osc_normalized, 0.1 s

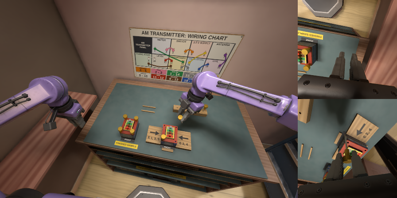R 470 -127 170, -14 22 -96, -83 -55 -1, 23. L 370 340 202, 0 0 -100, 10 100 0, 17. Base. Head 5 48. Camera 129 7 663, 67 6 -74, 9 -100 0

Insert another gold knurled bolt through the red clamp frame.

[-0.107, 0.021, 0.025, 0.116, 0.056, -0.078, 1.00, 0.000, 0.000, 0.000, 0.000, 0.000, 0.000, 0.64, 0.000, 0.000, 0.000, 0.000, 0.000]
